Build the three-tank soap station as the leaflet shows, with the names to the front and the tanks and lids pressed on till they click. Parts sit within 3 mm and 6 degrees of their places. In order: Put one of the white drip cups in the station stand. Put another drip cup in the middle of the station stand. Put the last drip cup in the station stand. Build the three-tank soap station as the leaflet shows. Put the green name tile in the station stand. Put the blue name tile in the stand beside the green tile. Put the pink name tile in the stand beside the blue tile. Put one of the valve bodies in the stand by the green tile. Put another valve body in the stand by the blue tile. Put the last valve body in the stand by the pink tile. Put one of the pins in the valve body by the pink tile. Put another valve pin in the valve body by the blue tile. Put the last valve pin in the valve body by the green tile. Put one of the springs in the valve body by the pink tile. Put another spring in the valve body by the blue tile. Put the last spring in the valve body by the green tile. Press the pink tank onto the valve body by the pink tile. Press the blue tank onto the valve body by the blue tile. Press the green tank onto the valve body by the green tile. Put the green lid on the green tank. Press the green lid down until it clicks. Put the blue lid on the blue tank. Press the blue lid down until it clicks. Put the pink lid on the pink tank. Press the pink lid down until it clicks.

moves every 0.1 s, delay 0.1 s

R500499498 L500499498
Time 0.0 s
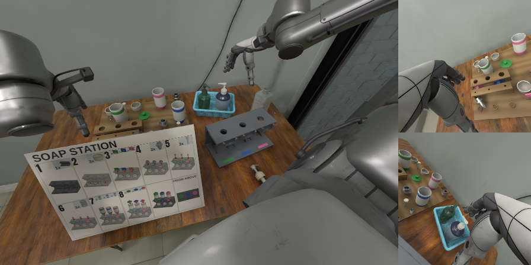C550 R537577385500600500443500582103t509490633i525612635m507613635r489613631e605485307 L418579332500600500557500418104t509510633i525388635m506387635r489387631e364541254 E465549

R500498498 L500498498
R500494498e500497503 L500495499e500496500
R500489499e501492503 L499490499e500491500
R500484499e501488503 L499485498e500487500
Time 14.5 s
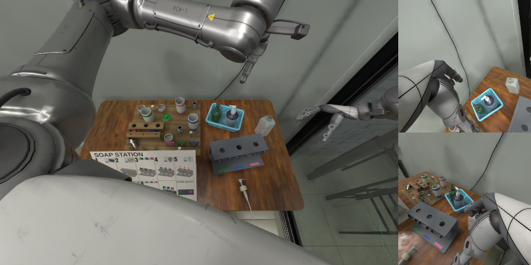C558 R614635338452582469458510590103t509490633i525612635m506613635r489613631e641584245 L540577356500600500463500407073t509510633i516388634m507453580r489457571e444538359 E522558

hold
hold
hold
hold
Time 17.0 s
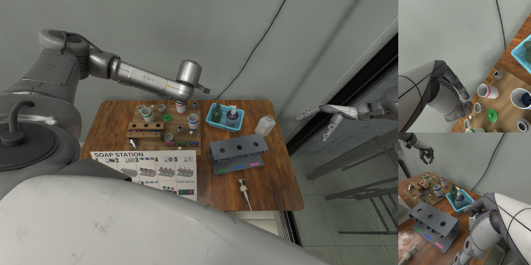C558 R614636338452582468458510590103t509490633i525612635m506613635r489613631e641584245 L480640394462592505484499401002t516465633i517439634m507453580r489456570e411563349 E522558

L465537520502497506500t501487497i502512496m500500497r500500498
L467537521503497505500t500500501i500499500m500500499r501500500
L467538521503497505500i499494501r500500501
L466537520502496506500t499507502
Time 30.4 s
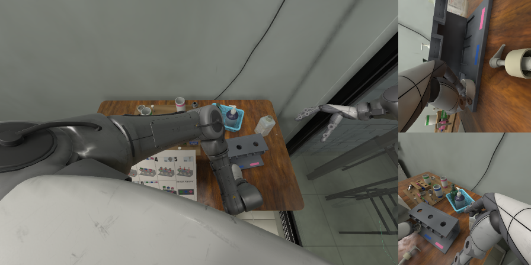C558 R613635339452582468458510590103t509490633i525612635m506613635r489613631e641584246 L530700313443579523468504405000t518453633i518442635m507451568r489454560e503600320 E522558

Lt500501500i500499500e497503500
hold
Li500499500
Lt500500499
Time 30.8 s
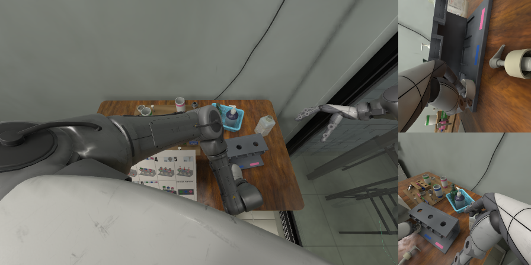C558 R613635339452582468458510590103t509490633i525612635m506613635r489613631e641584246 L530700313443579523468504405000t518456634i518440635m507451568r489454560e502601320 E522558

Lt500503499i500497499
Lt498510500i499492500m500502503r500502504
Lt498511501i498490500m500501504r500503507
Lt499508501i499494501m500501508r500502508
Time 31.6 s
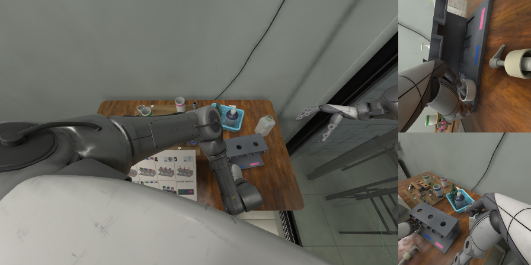C558 R613635339452582468458510590103t509490633i525612635m506613635r489613631e641584246 L530700313443579523468504405009t516467634i517431635m507453575r489457570e501601320 E522558

L499498500i500501500m500500502e493506500
Lm499500502e493506500
Lm499500502
L498499499m500500502e494506499
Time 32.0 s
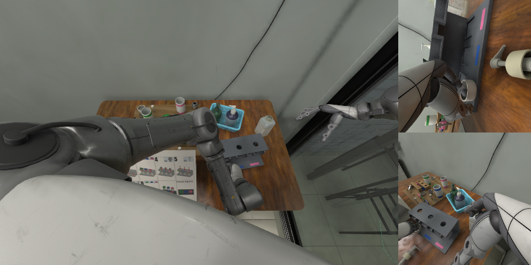C558 R613635339452582468458510590103t509490633i525612635m506613635r489613631e641584246 L530700313443579523468504405008t516467634i517432635m507453578r489457571e498604320 E522558

L501495498m500500502e493506499
L507488496e495506498
L514479493e497506497
L521470490500498500500e497509493
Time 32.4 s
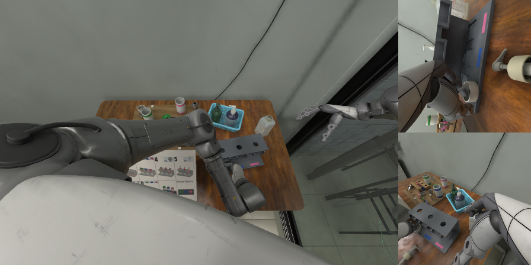C558 R613636339452582468458510590103t509490633i525612635m506613635r489613631e641584246 L533697312443579523468504405008t516467634i517432635m507453580r489457571e495606320 E522558

L526463490501496500500e509499494
L528457490501495499500e531473500
L525454493501494499500e541453508
L508456506501492499500e529449518
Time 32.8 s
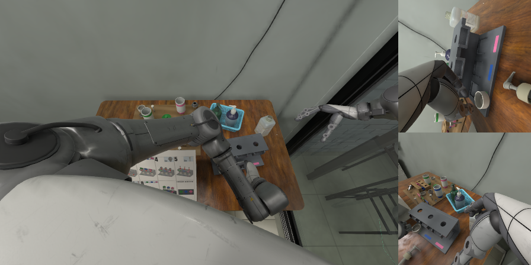C558 R613635339452582468458510590103t509490633i525612635m506613635r489613631e641584246 L544681308443579520474505404008t516467634i517432635m507453580r489457571e500603319 E522558

L489463519501491499500e509455527
L470478529501491499500e493461532
L459492534500492499500e490461531
L454498536500493500500e488462529
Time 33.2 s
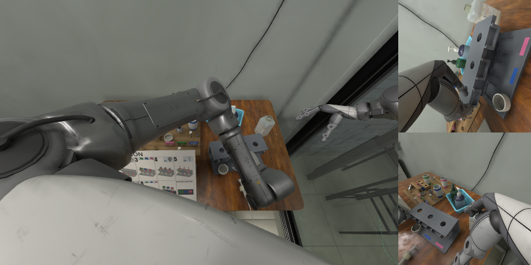C558 R613636339452582468458510590103t509490633i525612635m506613635r489613631e640584246 L537669316442581514485507401008t516467634i517432635m507453580r489457571e505584330 E522558

L454499536501494500500e479473527
L454500535501494500500e470484526
L454501535500494500500e464489525
L454501535500494500500e463489523
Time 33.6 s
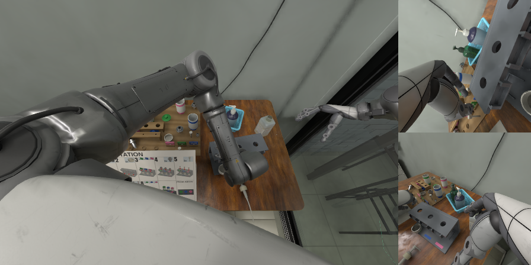C558 R613636339452582468458510590103t509490633i525612635m506613635r489613631e641584246 L519669331442581510494508401008t516467634i517432635m507453580r489457571e496573342 E522558

L454500535501494499500e462489521
L454500534501494499500e461488519
L454501534500495499500e456491517
L455501534500495499500e455493514
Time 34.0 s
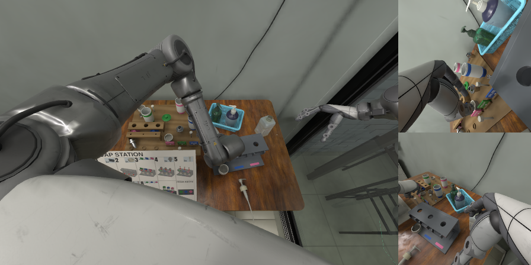C558 R613635338452582468458510590103t509490633i525612635m506613635r489613631e641584245 L500669346443582506502508400008t516467634i517432635m507453580r489457571e479568351 E522558

L454501534501494499500
L455500535501494499500
L455500535501495499500
L455500534501495499500e457494504
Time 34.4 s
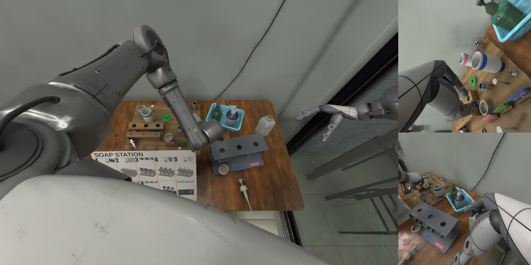C558 R613635338452582468458510590103t509490633i525612635m506613635r489613631e641584245 L482670361443582501511509401008t516467634i517432635m507453580r489457571e461564356 E522558

L455500534501495499500e450502500
L455501534501495499500e449505497
L454501534501495499500
L455501535501495499500e458502493
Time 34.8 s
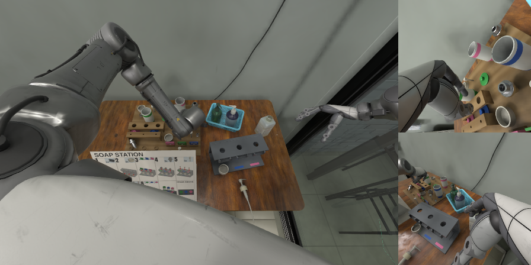C558 R614635338452582468458510590103t509490633i525612635m506613635r489613631e641584245 L463671376444583497518509402008t516467634i517432635m507453580r489457571e440563357 E522558

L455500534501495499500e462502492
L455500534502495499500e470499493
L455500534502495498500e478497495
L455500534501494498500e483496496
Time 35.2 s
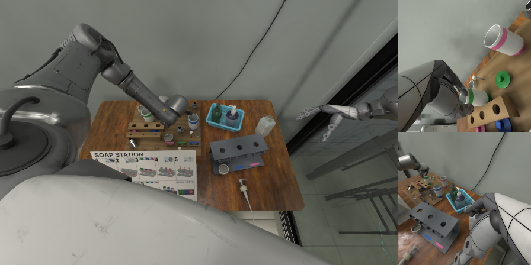C558 R614636338452582468458510590103t509490633i525612635m506613635r489613631e642584245 L444671391445584494526510404008t516467634i517432635m507453580r489457571e425563354 E522558

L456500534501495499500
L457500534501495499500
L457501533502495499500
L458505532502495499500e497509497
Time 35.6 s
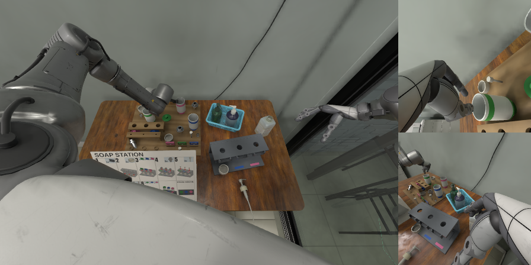C558 R614636338452582468458510590103t509490633i525612635m506613635r489613631e642584245 L426672405447584489534510407008t516467634i517432635m507453580r489457571e417561352 E522558

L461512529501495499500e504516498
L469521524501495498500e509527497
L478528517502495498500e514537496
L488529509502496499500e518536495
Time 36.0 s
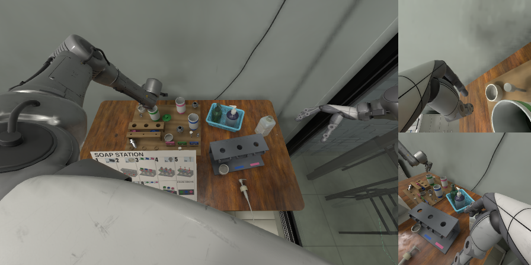C558 R614635338452582468458510590103t509490633i525612635m506613635r489613631e642584245 L410679417450585486542509410008t516467634i517432635m507453580r489457571e417568350 E522558

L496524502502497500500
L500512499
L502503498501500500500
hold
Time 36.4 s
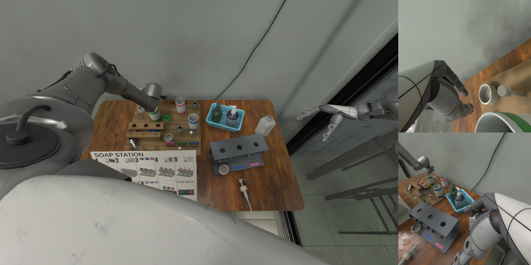C558 R614635338452582468458510590103t509490633i525612635m506613635r489613631e642584245 L408687419451586485546511412008t516467634i517432635m507453580r489457571e422578348 E522558

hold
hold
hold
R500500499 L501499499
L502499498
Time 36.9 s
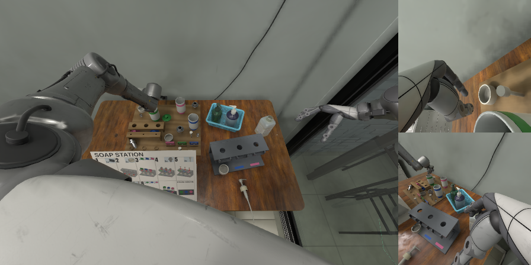C558 R614635338452582468458510590103t509490633i525612635m506613635r489613631e642584245 L408687419451586485546511412008t516467634i517432635m507453580r489457571e422579348 E522558

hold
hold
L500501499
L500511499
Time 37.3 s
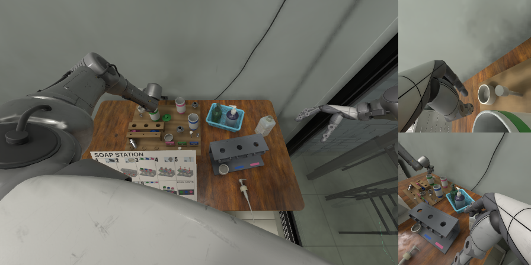C558 R614636338452582468458510590103t509490633i525612635m506613635r489613631e642584245 L409688419451586485545511412008t516467634i517432635m507453580r489457571e422579348 E522558

L500522499
R500499499 L500528499
L500527499
L500521498
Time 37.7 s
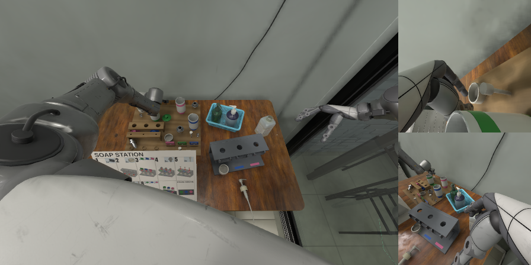C558 R614636338452582468458510590103t509490633i525612635m506613635r489613631e642584245 L409697419451586484546510412008t516467634i517432635m507453580r489457571e427588345 E522558

R500499498 L500513498
L500506498
hold
hold
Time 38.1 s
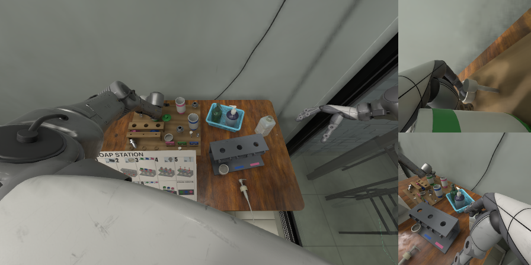C558 R614636338452582468458510590103t509490633i525612635m506613635r489613631e642584245 L409703419451586485546511412008t516467634i517432635m507453580r489457571e432598341 E522558

L499498498
hold
L499497498
L499497497
hold
